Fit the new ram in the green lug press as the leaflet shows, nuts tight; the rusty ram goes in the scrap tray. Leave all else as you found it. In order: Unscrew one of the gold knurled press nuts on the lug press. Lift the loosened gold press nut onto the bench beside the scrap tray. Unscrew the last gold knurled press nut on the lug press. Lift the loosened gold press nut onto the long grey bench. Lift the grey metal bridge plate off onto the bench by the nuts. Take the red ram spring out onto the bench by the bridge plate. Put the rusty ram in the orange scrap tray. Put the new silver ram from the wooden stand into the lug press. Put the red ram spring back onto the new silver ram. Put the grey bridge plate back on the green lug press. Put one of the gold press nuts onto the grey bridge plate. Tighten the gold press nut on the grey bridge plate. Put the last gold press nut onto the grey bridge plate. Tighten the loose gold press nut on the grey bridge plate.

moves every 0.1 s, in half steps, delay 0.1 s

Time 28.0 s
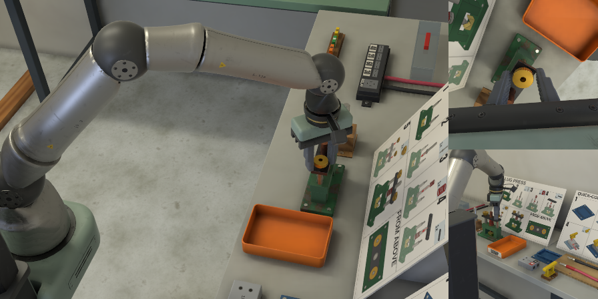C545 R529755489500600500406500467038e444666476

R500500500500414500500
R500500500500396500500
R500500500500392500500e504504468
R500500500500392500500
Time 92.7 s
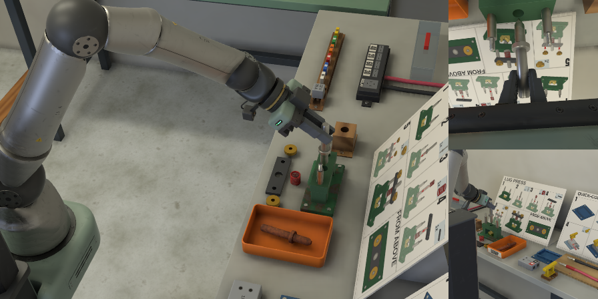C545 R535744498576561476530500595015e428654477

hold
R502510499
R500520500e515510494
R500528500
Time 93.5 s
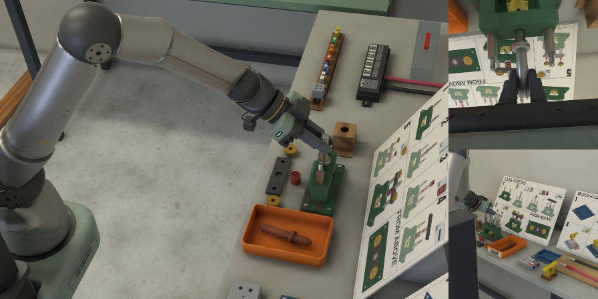C545 R535752498576561476530500595015e433657476

R499526498
R500516500
hold
hold
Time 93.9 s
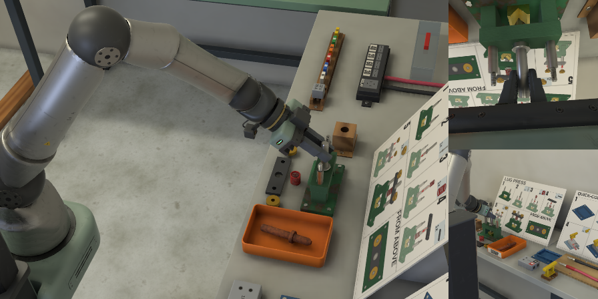C545 R535757498576561476530500595015e436659477

R500502500501500502515
hold
hold
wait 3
R477494508
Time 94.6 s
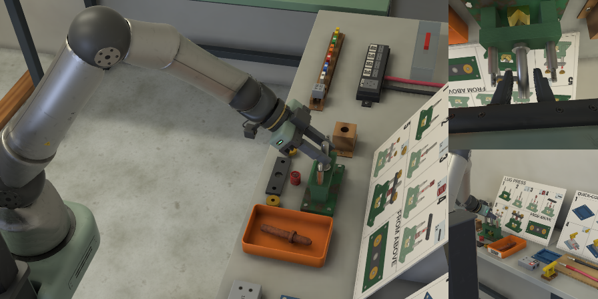C545 R535758498575561476530500595030e436659477

R454490515500500500503
R440508524
R441536525502500504503
R451556523501500506500e518512507
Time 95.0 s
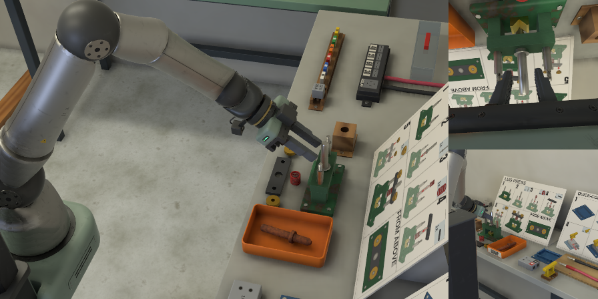C545 R526758501576561476530500595033e432656478

R463562520501500506500
R476552515
R485534511502500504500
R493516505
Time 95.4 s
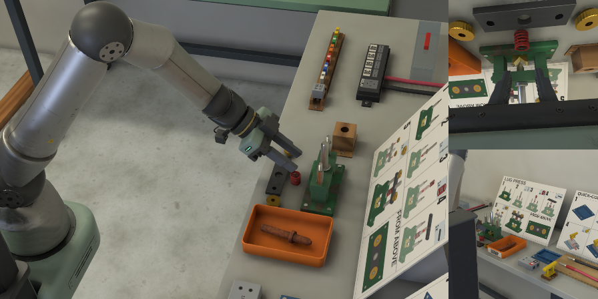C545 R518770506573564477530500595035e436660481

R498506501
hold
hold
R504516498
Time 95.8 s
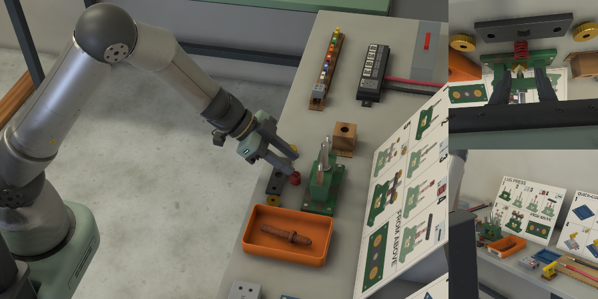C545 R517772506572565477530500595035e438660481

R507532497
R510538498
R508536499
R506532498
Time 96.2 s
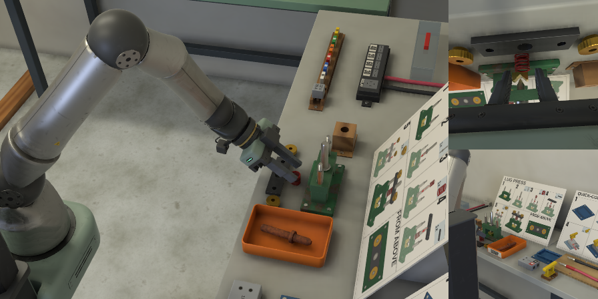C545 R518778506572565477530500595035e442664482

R505526496
R504514498
hold
hold
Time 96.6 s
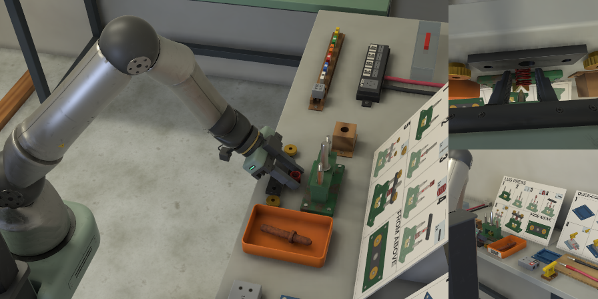C545 R519783505572565477530500595035e446668482

R500500500500500500465
hold
hold
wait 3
R500472500e483484492
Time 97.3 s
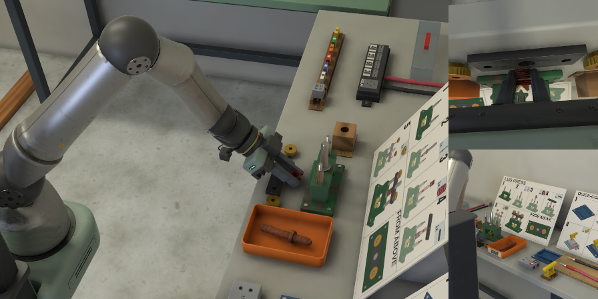C545 R519783505572565477530500595021e446668482

R500442500e463464490
R497420499e446452491
R500408500e435448491
R500402500e431450493
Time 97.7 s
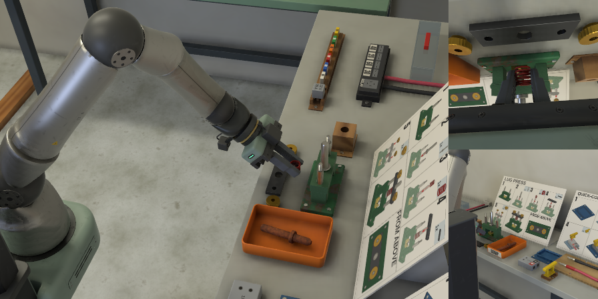C545 R519772505573565477530500595021e439661480

R502402499e433456492
R511404495e441464490
R524414490e456476489
R547450478e494496487
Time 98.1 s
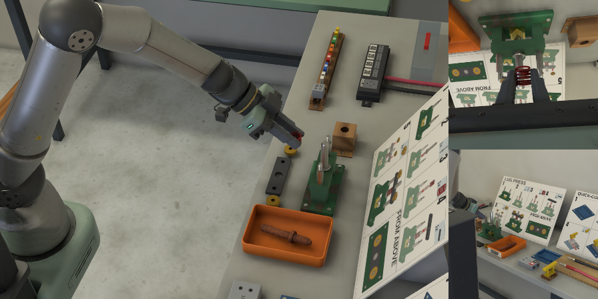C545 R520750505572565477530500595021e424651478

R565486470e528514488
R558504473e535518489
R538506482
R518502490
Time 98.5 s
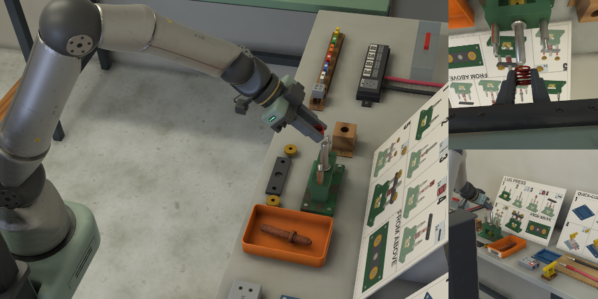C545 R532744500572566477530500595021e426653476

hold
R500500500
hold
hold
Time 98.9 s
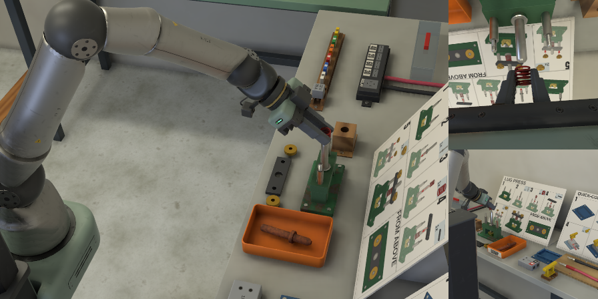C545 R534744498572565477530500595021e428653475

hold
R498508501
R498518501
R500526500
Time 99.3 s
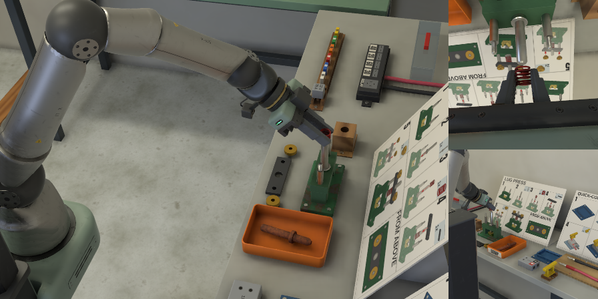C545 R534746498572565477530500595021e428654475

R500530500
R501530502
R501532502
R500532500
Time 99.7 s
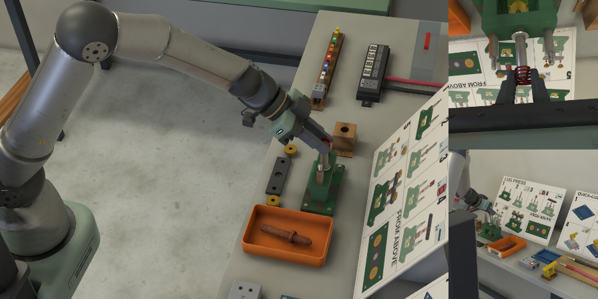C545 R534752499572565477530500595021e432656476

R497530499
R499530498
R500530500
R501530502
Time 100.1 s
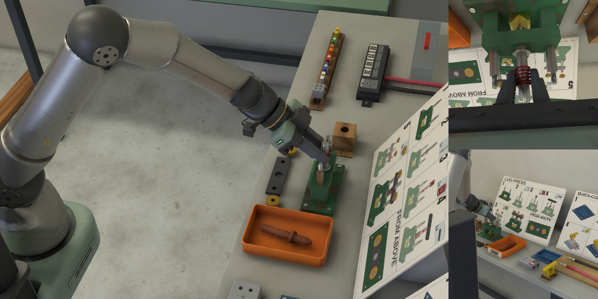C545 R534759498572565477530500595021e435658477

R500526500
R500514500
R500504500e504504494
hold
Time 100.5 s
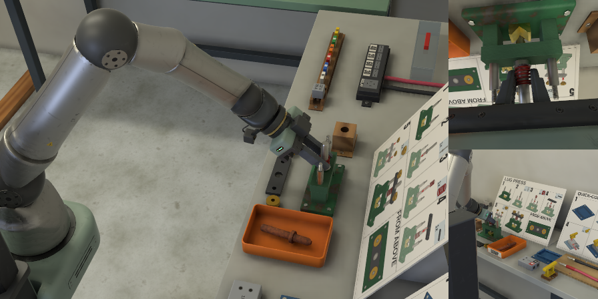C545 R534764498573565477530500595021e438661477

R500502500
R500502500500500500510
hold
hold
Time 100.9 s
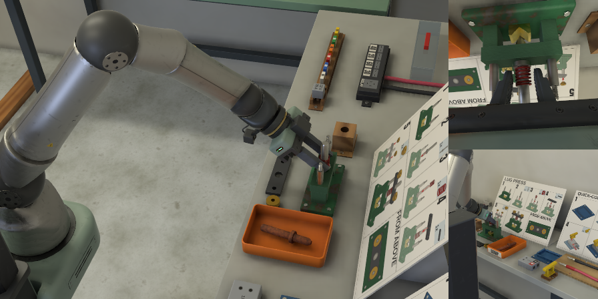C545 R534764498573565477530500595031e439661477

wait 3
R479482507500502500500
R456464515502506504506
R441466519509528511500
R439482520518550521505
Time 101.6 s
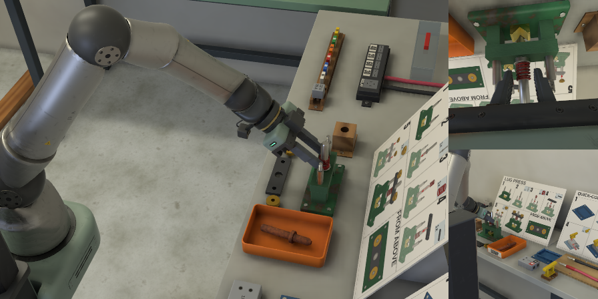C545 R529760500571566476532500595037e434658477

R442498523523560527500e507504506
R448506520525564528504e523516499
R458514518527564528500
R462518518528564525500
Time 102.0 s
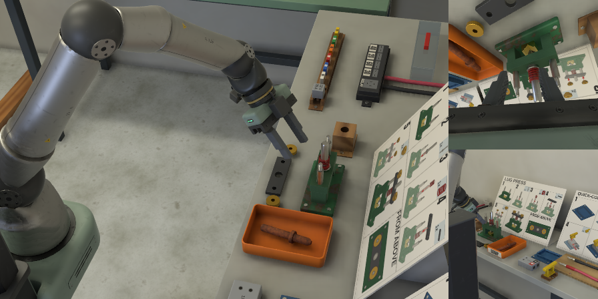C545 R517758504545581463569495572046e434657479

R470526515530564520500
R477532512533564516500
R483536512535564511500
R491540510535562506503
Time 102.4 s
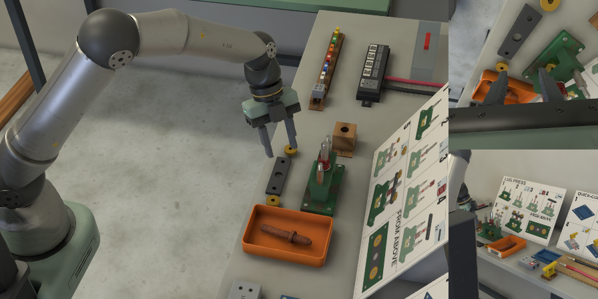C545 R510763508514594470595495530046e440662478

R495540509535560505500e520518465
R497538508532554504500
R498528505525542502500
R500518504516528502500
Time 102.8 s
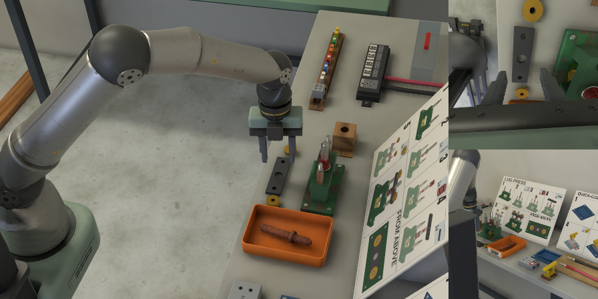C545 R508772510501600492599497483049e444666472

R501510502509514501500
hold
hold
hold
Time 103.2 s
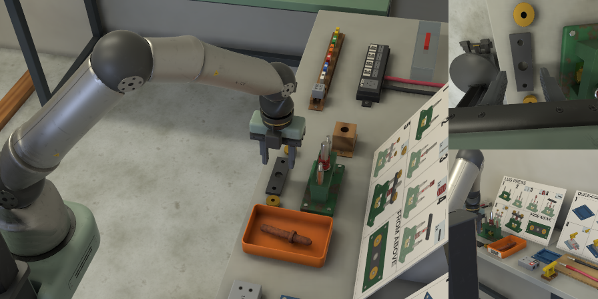C545 R508774511500600500595500470049e445666469

R499516498
R500532500
R501538502
R498536501
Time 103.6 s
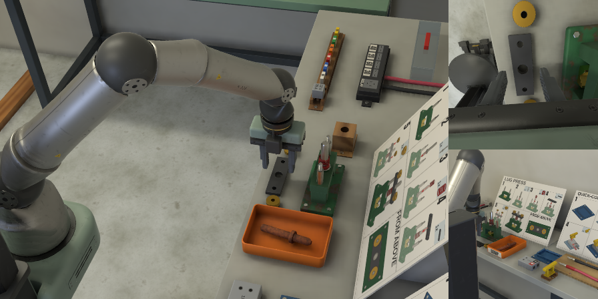C545 R508779511500600500595500470049e446668470

R500532500
R500524500
R500512500
hold
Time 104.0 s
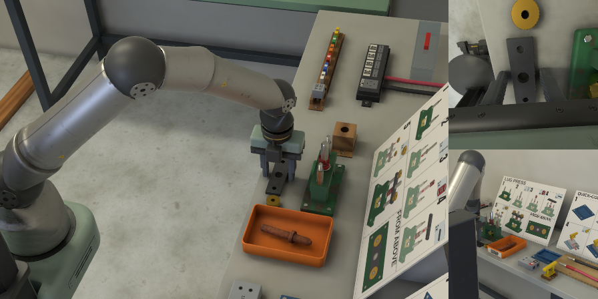C545 R508785511500600500595500470049e449671471

hold
R500500500500500500460
R500500500500500500460
R500500500500500500460
R500500500500500500490
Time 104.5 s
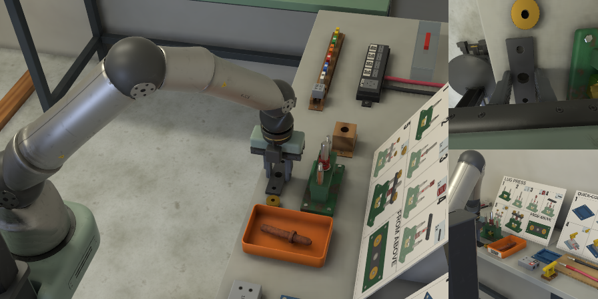C545 R508785511500600500595500470033e449671471

R500500500500500500490
R500500500500500500490
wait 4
R500470500
R502438499
R502410499
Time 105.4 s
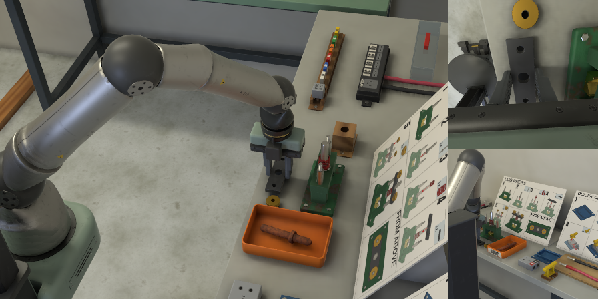C545 R508781511500600500595500470034e448670471

R504398498e464466487
R513396494
R527400486
R543408479
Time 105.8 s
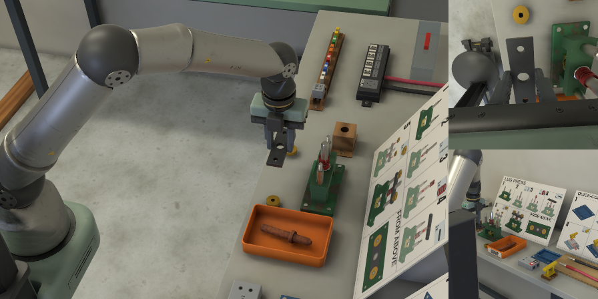C545 R510759510500600500595500470034e440662468

R555422472
R570456465
R576490465
R565506470
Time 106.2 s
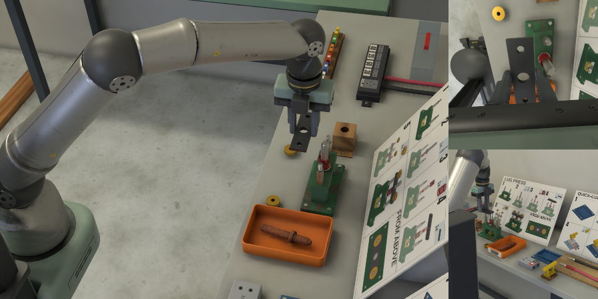C545 R524745503500600500595500470034e442664467

R542508477
R519504489
R506502498500502500500
R500498500
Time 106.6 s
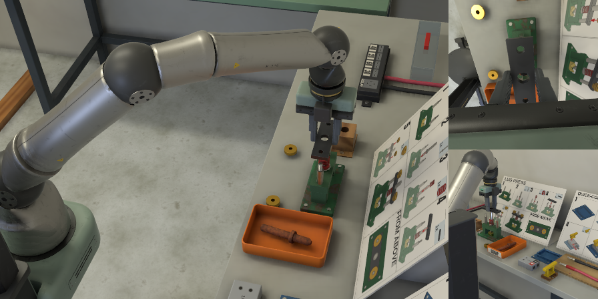C545 R532747499500600500595500470034e449671467

R500498500500500500500
hold
R499506503
R501516502
R501522502
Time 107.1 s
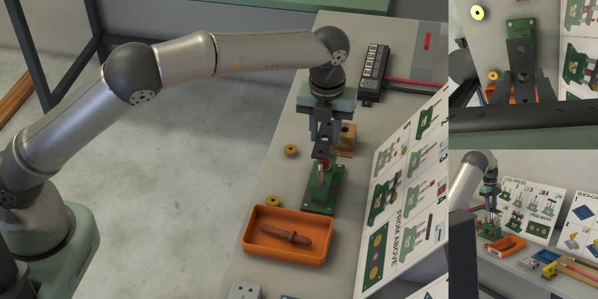C545 R532748499500600500595500470034e449671467

R500526500e508510494
R498528501e508510492
R499528498
R500526500
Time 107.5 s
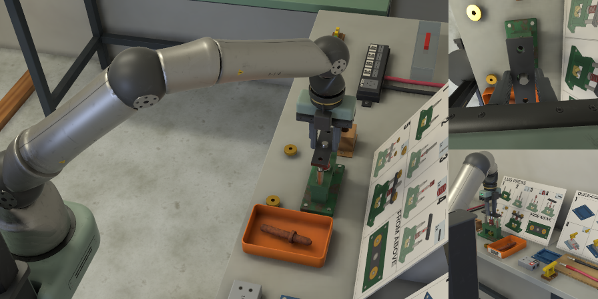C545 R532754499500600500595500470034e451673466

R500524500
R500514500
hold
hold
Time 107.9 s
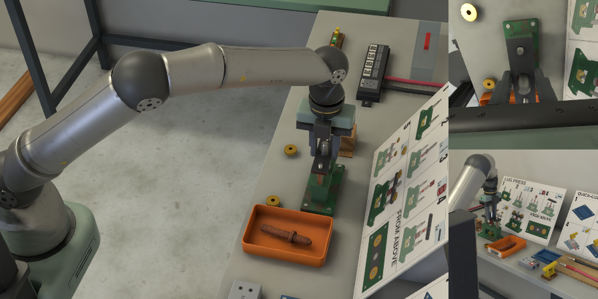C545 R532758499500600500595500470034e452674466

R500502500500500500510
hold
hold
hold
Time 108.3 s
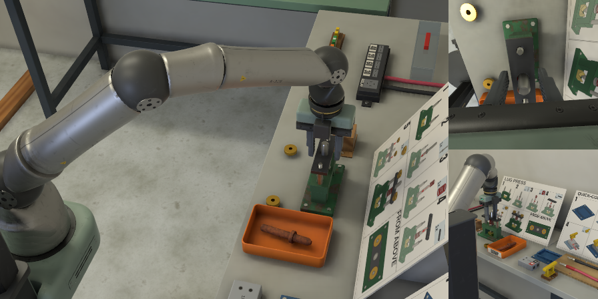C545 R532759499500600500595500470044e452674466

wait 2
R500472500
R498442501
R491434515500496500500
R484444533498494501500
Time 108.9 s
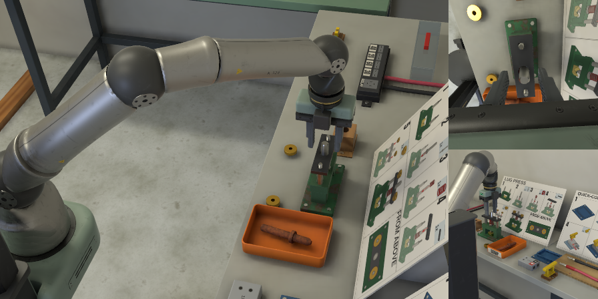C545 R532750500500600500595500470044e450673467

R471472558498490501500
R458500579500484500500
R455522587500482500500
R458536584500482500500e501500523
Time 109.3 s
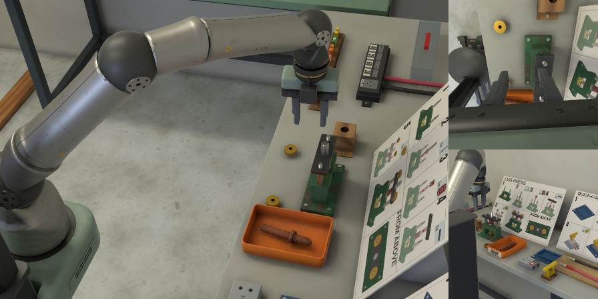C545 R524746514500600499598500479044e447668472

R464560568503482501500
R473580549503482501500
R483588531500486500500
R491586519500492500500
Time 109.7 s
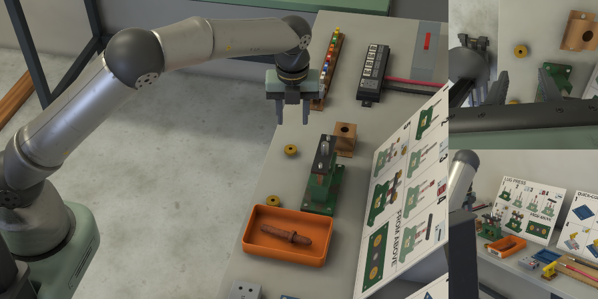C545 R517761528500600500600500493044e448670476

R497568508
R499546503
R499522498
R500506500
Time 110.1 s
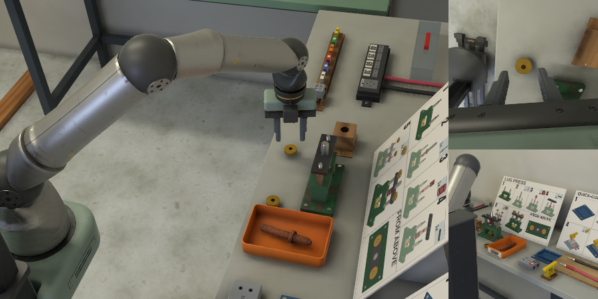C545 R516774529500600500600500495044e453675479

hold
hold
R500514500
R500530500500498500500
R500536500
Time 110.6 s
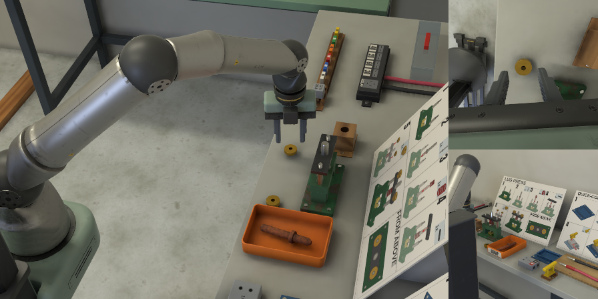C545 R516776529500600500600500495044e453676479

R500536500
R500530500
R500524500
R500512500e507508495
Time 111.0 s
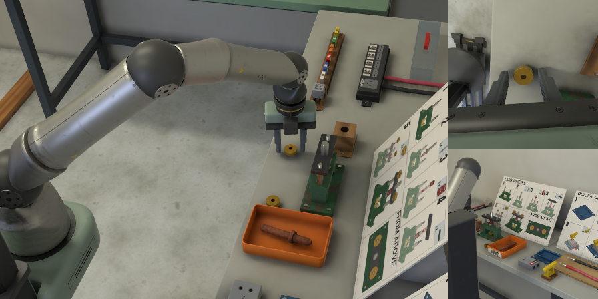C545 R516783529500600500600500496044e456679480

R500504500
hold
R500500500500500500460
R500500500500500500460
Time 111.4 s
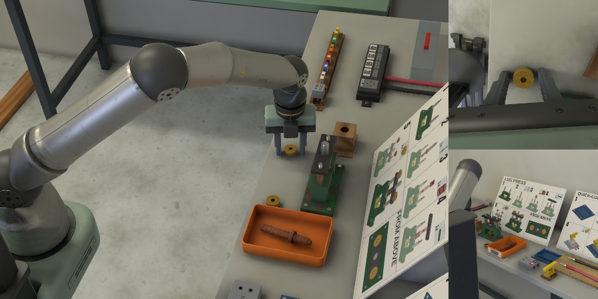C545 R516785529500600500600500496044e457681479

R500500500500500500471
hold
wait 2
R500472500
R500444500
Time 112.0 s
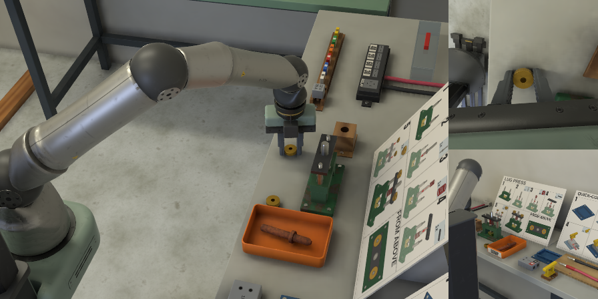C545 R516784529500600500600500496029e457681479

R501422497500488500500
R507412495500474500500
R512414488500450500500
R514424483500426500500
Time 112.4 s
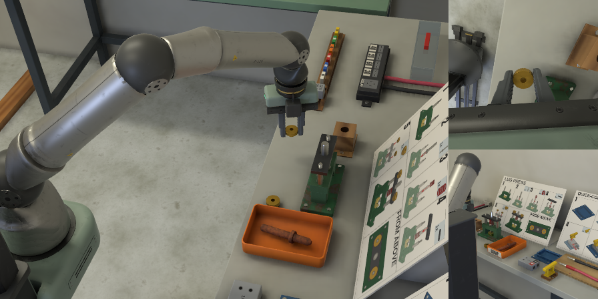C545 R517766528500600500599500511029e452674477

R519436479500416500500e501502467
R521444478500412500500e508510468
R524460474500412500500e511514471
R529472470500412500500
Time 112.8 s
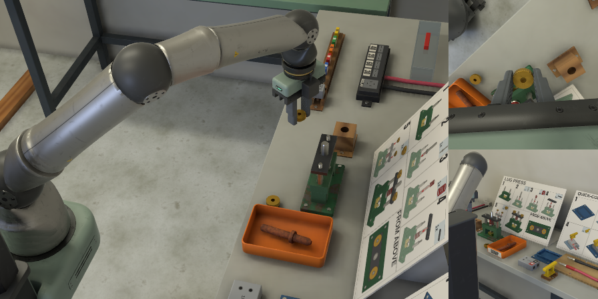C545 R521753524500600500572500569029e451674470

R534484463500412500500
R539496459500414500500
R541506458500418500500
R537510460500426500500
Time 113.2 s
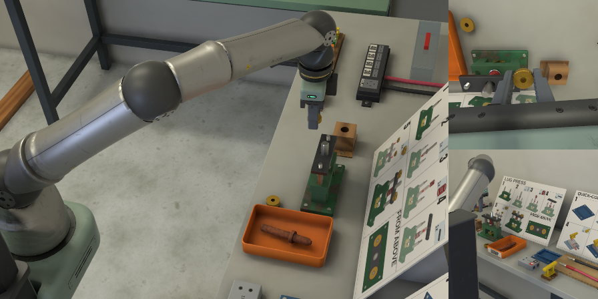C545 R529750515500600500514500599029e455679465

R528508468500444500500
R519504479500464500500
R509502492500482500500
R502502499499494498500
